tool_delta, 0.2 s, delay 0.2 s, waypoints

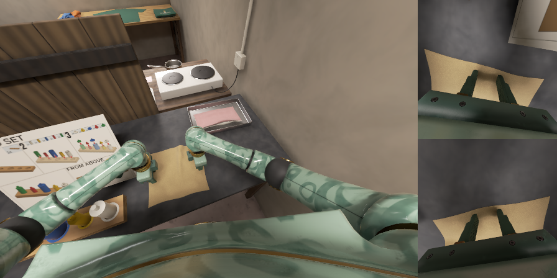R -47 614 284, -1 100 0, 29 0 -96, 42. L -253 614 223, 0 100 0, -28 0 96, 42. Base. Head -6 55. Camera 627, 0 82 57, 100 0 0

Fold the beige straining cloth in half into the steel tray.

R500499503500501500484 L500500503500500500484 B500500500
